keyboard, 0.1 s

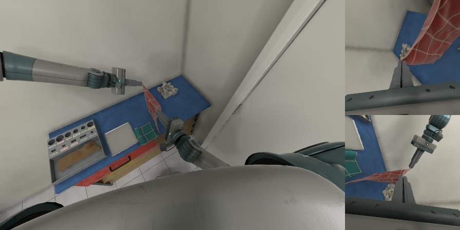R -72 535 344, -54 21 81, 20 -91 37, 2. L -201 529 551, 53 64 56, -14 71 -69, 2. Base. Head -12 58. Camera 1608, 0 85 53, 100 0 0

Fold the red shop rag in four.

R> x2 L> x2
